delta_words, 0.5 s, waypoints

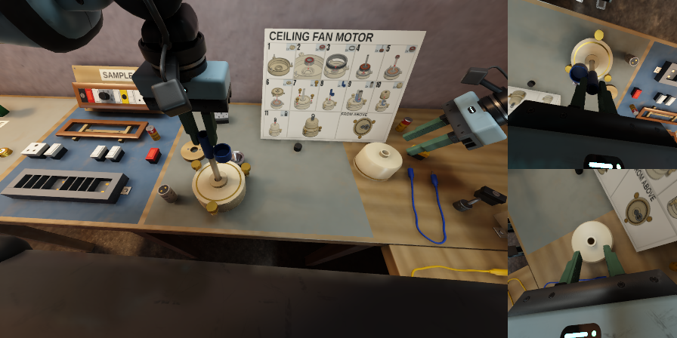R 395 312 293, -48 86 15, 30 0 95, 40. L -90 223 223, -1 100 1, -100 -1 4, 21. Base. Camera 1244, 0 82 57, 100 0 0

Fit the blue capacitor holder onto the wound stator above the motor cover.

R right 0 tipaway 0 L right 1 down 16 near 1 close 20 B500499500
